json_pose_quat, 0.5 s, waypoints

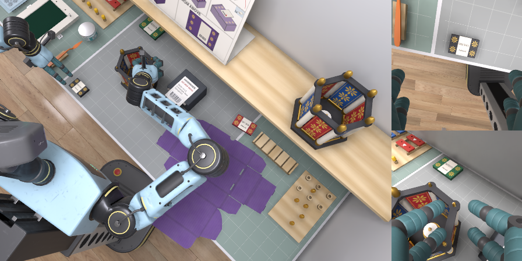R 530 31 199, 66 39 -64, 51 -86 0, 25, tips 19 -20 131, 19 21 131, -19 21 131, -19 -20 131. L 326 323 190, 0 0 -100, 0 -100 0, 112, tips 19 66 131, 19 -66 131, -19 -66 131, -19 66 131. Base. Camera 173 -390 1154, 24 15 -96, 54 -84 0
{"right": {"position": [0.530, 0.031, 0.199], "rotation": [0.112, -0.873, -0.238, -0.411], "gripper": 0.025, "thumb": [0.019, -0.020, 0.131], "index": [0.019, 0.021, 0.131], "middle": [-0.019, 0.021, 0.131], "ring": [-0.019, -0.020, 0.131]}, "left": {"position": [0.326, 0.323, 0.190], "rotation": [0.002, 1.000, 0.000, -0.001], "gripper": 0.112, "thumb": [0.019, 0.066, 0.131], "index": [0.019, -0.066, 0.131], "middle": [-0.019, -0.066, 0.131], "ring": [-0.019, 0.066, 0.131]}, "base": [0.000, 0.000, 0.000]}

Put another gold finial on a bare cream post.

{"right": {"position": [0.513, -0.181, 0.158], "rotation": [0.039, -0.901, -0.087, -0.423]}, "left": {"position": [0.326, 0.322, 0.190], "rotation": [0.000, 1.000, 0.000, -0.001]}}
